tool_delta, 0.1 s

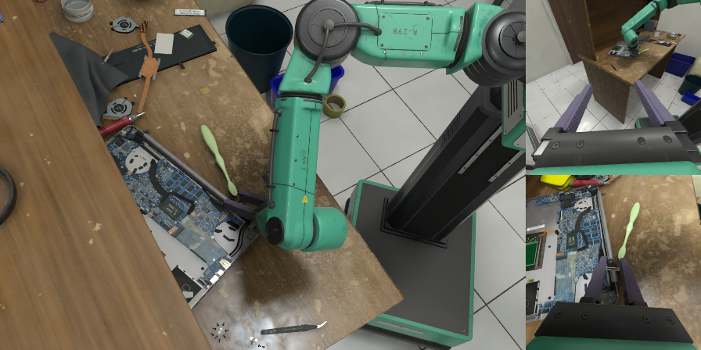R 39 843 408, -53 68 51, 78 16 60, 25. L 578 624 53, -90 34 27, 26 -6 96, 80. Camera 878, 9 87 48, 99 -10 0

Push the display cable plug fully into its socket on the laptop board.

R497500502501500500500 L500500500500500500500
